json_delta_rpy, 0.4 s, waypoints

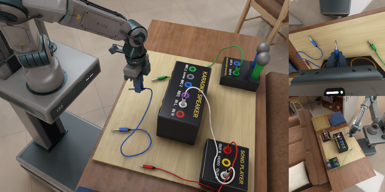R 447 95 125, 12 -7 -99, -11 99 -9, 14. Base. Camera 770 -445 845, -31 55 -77, 87 49 0

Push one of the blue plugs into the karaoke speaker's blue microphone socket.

{"arm": {"position": {"x": 19.9, "y": 66.5, "z": 67.9}, "rotation": {"roll": 1.9, "pitch": -28.5, "yaw": -6.8}, "grip": 0.00}}
